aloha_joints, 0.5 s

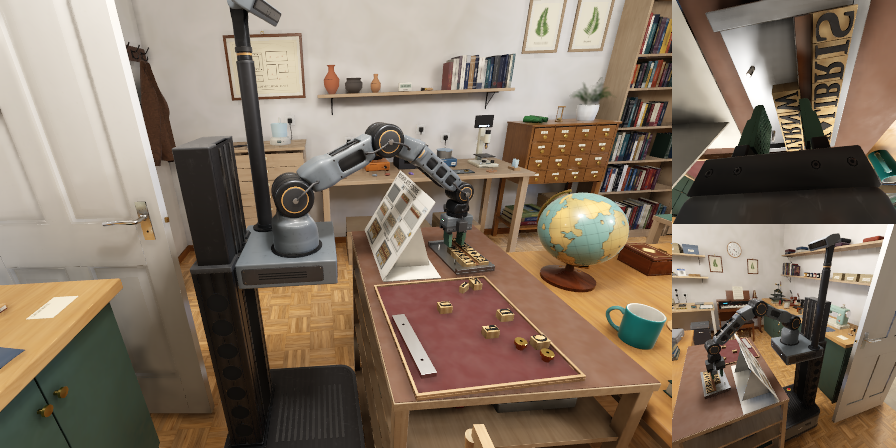R joints -13 58 72 0 50 -85, 612 124 62, 1 0 -100, 99 14 1, 37. Torso joints 578. Base. Camera 152 -907 574, 3 93 -38, 100 -5 -3
[-0.223, 1.006, 1.265, -0.006, 0.864, -1.489, 0.39, 0.578, 0.000, 0.000, 0.000]

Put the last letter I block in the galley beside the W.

[-0.002, 0.868, 1.529, -0.011, 0.735, -2.017, 0.43, 0.578, 0.000, 0.000, 0.000]
